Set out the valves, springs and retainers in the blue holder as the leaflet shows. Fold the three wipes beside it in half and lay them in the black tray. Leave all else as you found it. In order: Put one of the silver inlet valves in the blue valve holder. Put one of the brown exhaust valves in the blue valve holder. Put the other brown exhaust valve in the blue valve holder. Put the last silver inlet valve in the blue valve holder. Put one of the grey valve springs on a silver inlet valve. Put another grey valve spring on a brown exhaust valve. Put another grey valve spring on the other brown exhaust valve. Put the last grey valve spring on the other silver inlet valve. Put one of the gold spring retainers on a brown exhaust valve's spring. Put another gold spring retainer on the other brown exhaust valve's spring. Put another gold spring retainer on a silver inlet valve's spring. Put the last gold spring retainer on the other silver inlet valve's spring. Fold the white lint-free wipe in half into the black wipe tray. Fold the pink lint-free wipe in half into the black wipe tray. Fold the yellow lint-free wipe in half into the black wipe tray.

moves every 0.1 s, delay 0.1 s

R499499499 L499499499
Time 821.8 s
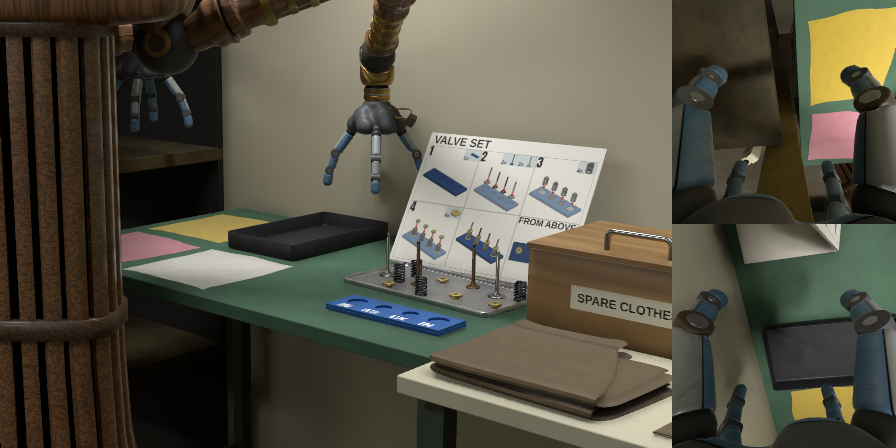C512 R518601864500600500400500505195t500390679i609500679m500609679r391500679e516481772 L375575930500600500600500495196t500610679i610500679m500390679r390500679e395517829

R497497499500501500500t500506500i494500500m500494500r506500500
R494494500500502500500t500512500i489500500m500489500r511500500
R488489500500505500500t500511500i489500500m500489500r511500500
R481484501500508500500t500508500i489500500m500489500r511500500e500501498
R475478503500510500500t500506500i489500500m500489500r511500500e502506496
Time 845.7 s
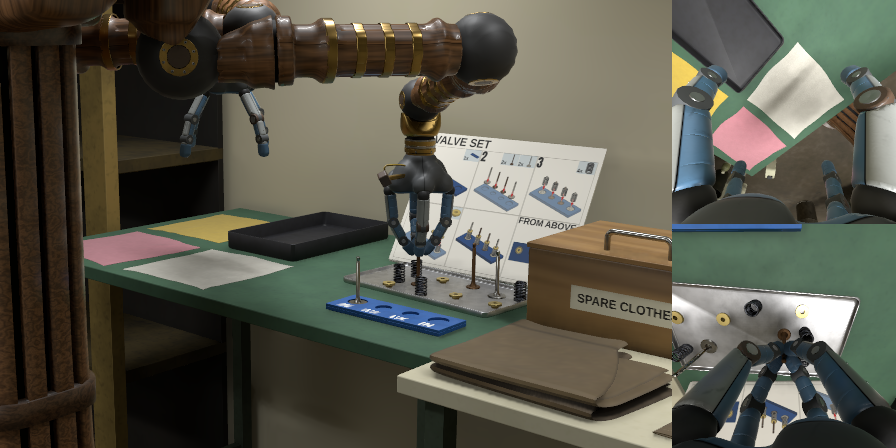C512 R534618764500600500494500600004t500489680i511500680m500513680r487500680e547519664 L437575812500600500575500434196t500610679i610500679m500390679r390500679e457516711

Rt500507496i491500494m500490494r509500495
Rt500510494i486500491m500484491r514500491
Rt500511493i484500490m500482490r516500490
hold
Rr515500491
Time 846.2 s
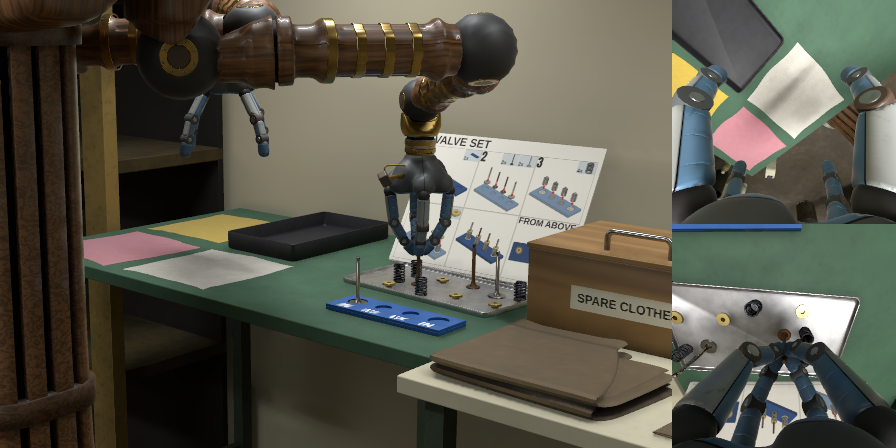C512 R535618764500600500494500600001t500491679i510500679m500512679r489500679e547519664 L437575812500600500575500434196t500610679i610500679m500390679r390500679e457516711

Rt500507496i489500494m500488494r510500494
hold
Rm500488493
R498498500r511501494
R498495500
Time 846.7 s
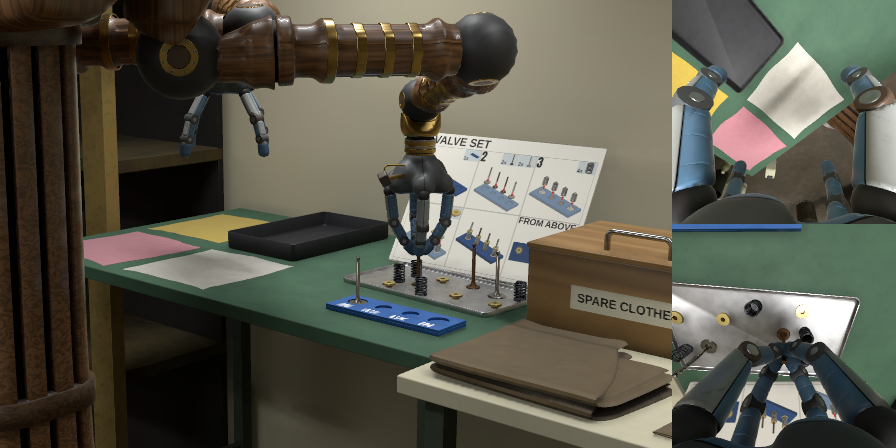C512 R535618764500600500494500600002t500490679i510500679m500512680r488500679e547519664 L437575812500600500575500434196t500610679i610500679m500390679r390500679e457516711

R498490500
R499485499
R499481499e500491499
R499479500e499488501
R498480499
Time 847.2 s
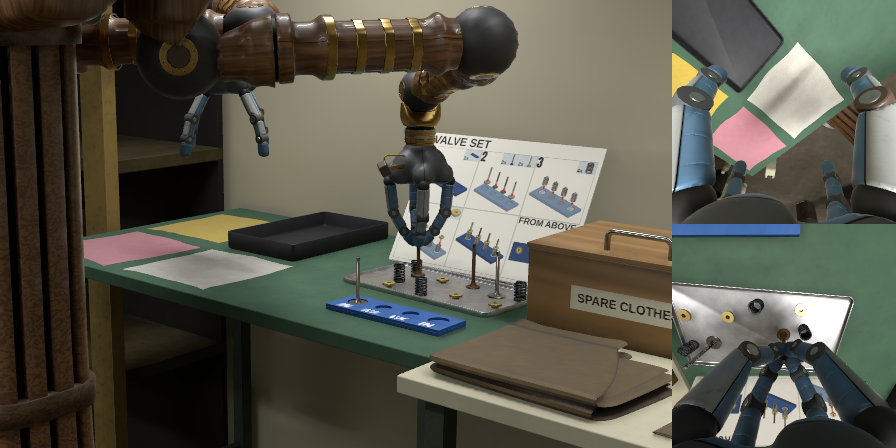C512 R534611763500600500494500600002t500490679i510500679m500511679r488500679e547514663 L437575812500600500575500434196t500610679i610500679m500390679r390500679e457516711

R496483495
R495485489
R491491479
R487496471e503496476
R485499465e502494474
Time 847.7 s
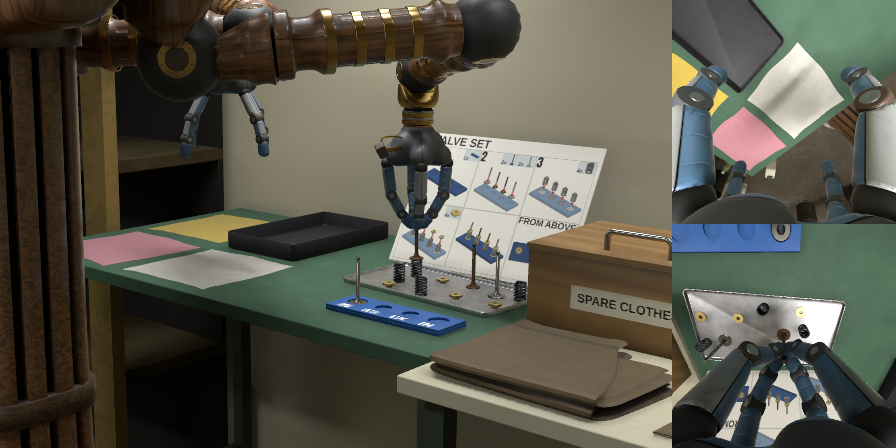C512 R532604756500600500494500600002t500490679i510500679m500511679r488500679e547510654 L437575812500600500575500434196t500610679i610500679m500390679r390500679e457516711

R485499463e501494472
R484499462t500509495i486501492m500485492r513501493
R484498463t500510494i485501491m500484491r515501492
R484499462t500511494i484501490m500483490r515501491
R484499462e498496468
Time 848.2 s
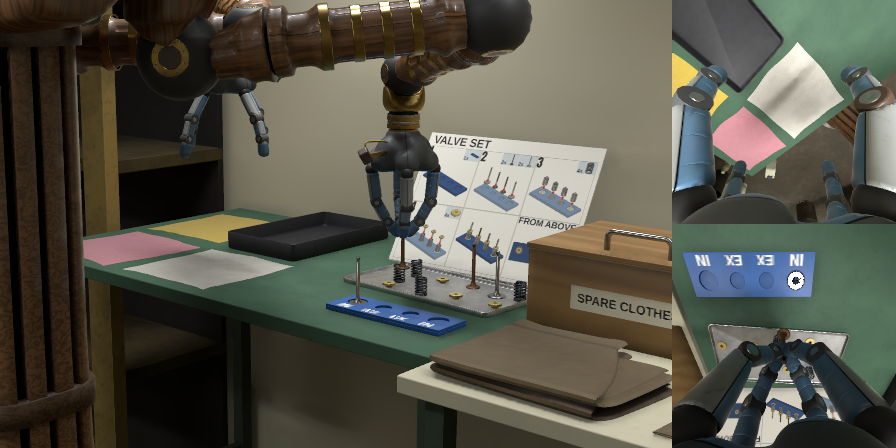C512 R523604736500600500494500600001t500490679i510500679m500511679r489500679e547507636 L437575812500600500575500434196t500610679i610500679m500390679r390500679e457516711

R485499464e497494470
R486500467e496496474
R488503473
R491506481
R494510489
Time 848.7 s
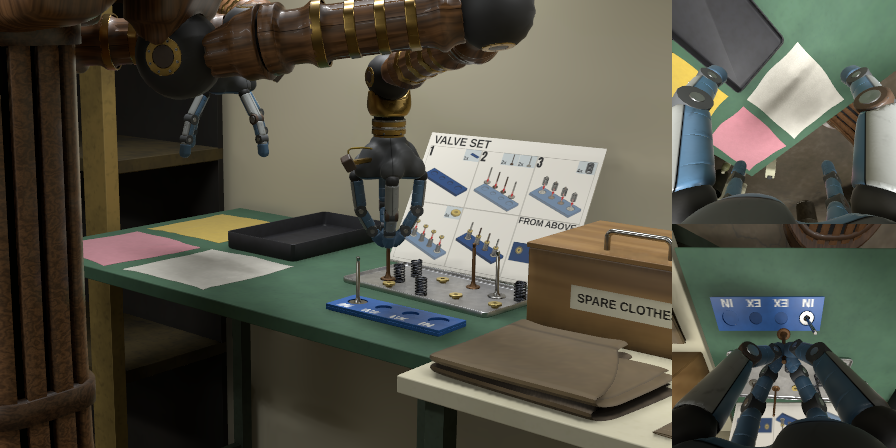C512 R517604719500600500494500600001t500491679i510500679m500511679r489500679e545505623 L437575812500600500575500434196t500610679i610500679m500390679r390500679e457516711

R496514494
R498515497
R498515499
R499513500
R498510500e501507504
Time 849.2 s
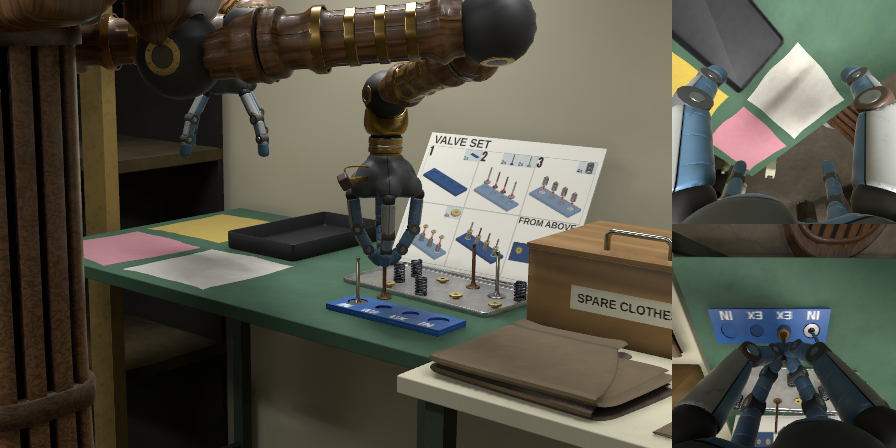C512 R515613716500600500494500600001t500491679i510500679m500511679r489500679e546511622 L437575812500600500575500434196t500610679i610500679m500390679r390500679e457516711

R498505500e501502502
hold
hold
hold
hold
